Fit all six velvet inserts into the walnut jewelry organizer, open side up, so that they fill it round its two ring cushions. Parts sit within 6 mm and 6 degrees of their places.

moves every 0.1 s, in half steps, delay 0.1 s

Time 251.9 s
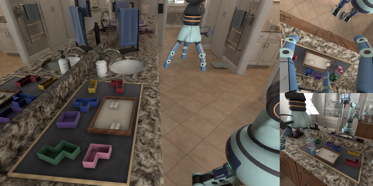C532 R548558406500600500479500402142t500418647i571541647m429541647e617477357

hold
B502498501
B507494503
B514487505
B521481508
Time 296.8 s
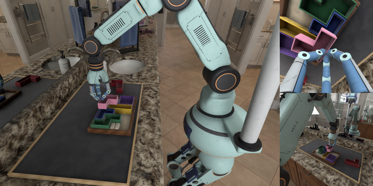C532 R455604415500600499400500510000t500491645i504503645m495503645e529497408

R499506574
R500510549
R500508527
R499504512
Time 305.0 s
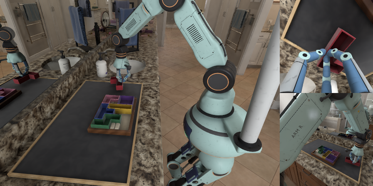C532 R476611470500600500400500494000t500491646i505503645m495503645e534499431

R518464399500506500500
R523482376499506498500
R525494376499506498500
R525500376500506500500
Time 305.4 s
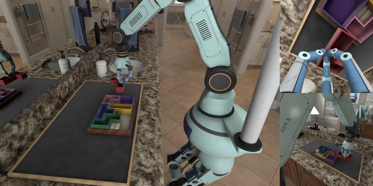C532 R480604448500600501400500498000t500491646i505503645m495503645e542491420

R525502376497506499500
R525502376497506499500
R524500374497506499500
R524500374498506501500
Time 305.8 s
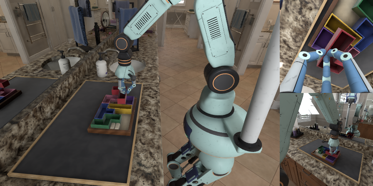C532 R485604417500600501400500503000t500491646i505503645m495503645e550485407

R525502380498506501500
R522504393497506499500
R517504413497506499500
R511508438
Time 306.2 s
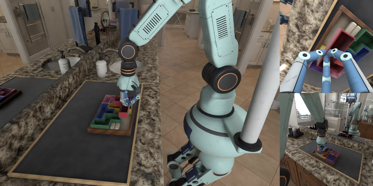C532 R489605396500600501400500507000t500491646i505503645m495503645e553483403

R507512461
R504508480
hold
hold
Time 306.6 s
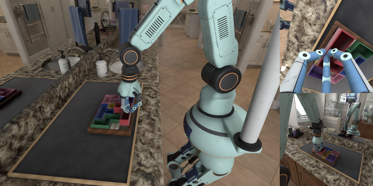C532 R491606389500600500400500508000t500491646i505503645m495503645e553484400

hold
R498502501498502501500
R496506504
R494508505499502503500
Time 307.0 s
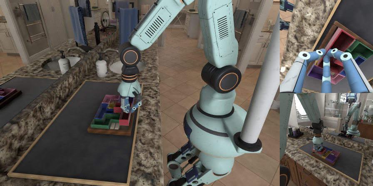C532 R491607389499600500400500509000t500491646i505503645m495503645e553484400

R495508503497502504500
R500510500
R503512501
R500512500
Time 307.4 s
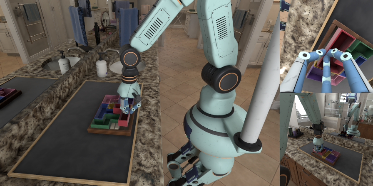C532 R490609390498600498401498510000t500491646i505503645m495503645e551484400

R498512501
R500510500
R500510500
R500510500
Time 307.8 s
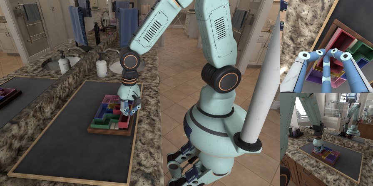C532 R490611390498600498401498510000t500491646i505503645m495503645e550485400

R500510500
R500512500
R500512500
R500510500
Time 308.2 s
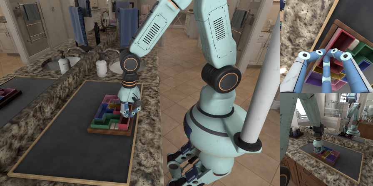C532 R490614390498600498401498510000t500491646i505503645m495503645e547486400

R500508500
R500508500
R500508500
R500506500
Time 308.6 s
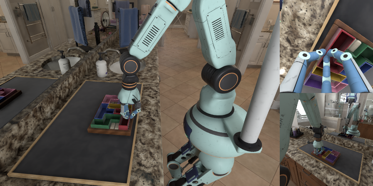C532 R490616390498600498401498510000t500491646i505503645m495503645e546487400

hold
hold
Rt500527481i469481470m531482469
R500502500t500514492i483490488m517490488
Rt500499500i500500501m500500501
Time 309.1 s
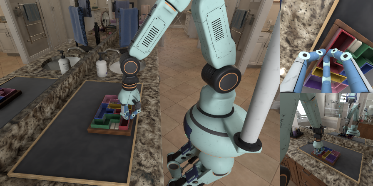C532 R490617390498600498401498510000t500491646i505504645m495504645e546487400

Rt500498500i502501500m498501500
Rt500496500i503502500m497502500
Rt500493499i507503499m493504499
Rt500492500i507503500m492504500
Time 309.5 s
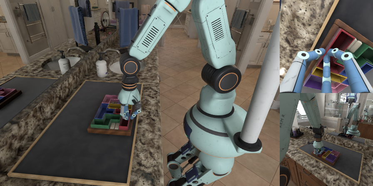C532 R490617390498600498401498510005t500487646i508505646m492505646e545487400

Rt500496501i506503501
Ri504502501
R500492500
R500482500
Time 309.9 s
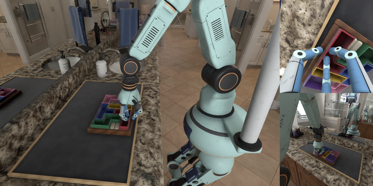C532 R490617390498600498401498510018t500481647i514508646m486509646e545487400

R502464499
R503442501
R510420502
R522404504
